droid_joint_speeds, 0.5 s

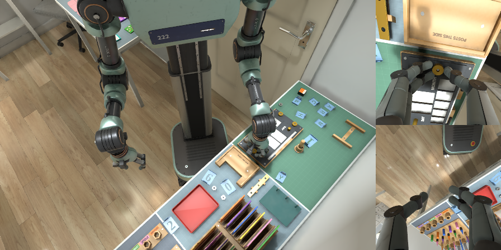R joints -5 11 114 12 -109 -85, 381 -281 202, 0 0 -100, 0 100 0, 41, tips 0 -30 145, 12 28 147, -12 28 147. L joints -14 -1 94 -1 -80 42, 328 230 43, 0 0 -100, -74 -67 0, 19, tips 0 19 145, 12 -19 147, -12 -15 145. Torso joints 910. Base. Camera 738 -23 1069, -50 -2 -87, 12 99 -10

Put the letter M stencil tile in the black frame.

[0.00, -0.01, 0.00, -0.01, 0.00, 0.00, 0.67, 0.000, 0.000, 0.000, 0.000, 0.000, 0.000, 0.000, 0.000, 0.000, -0.05, 0.11, 0.16, 0.11, -0.11, -0.02, 1.00, 0.000, -0.031, -0.011, 0.000, 0.027, -0.008, 0.000, 0.018, -0.006, 0.000, 0.000, 0.000, 0.000]
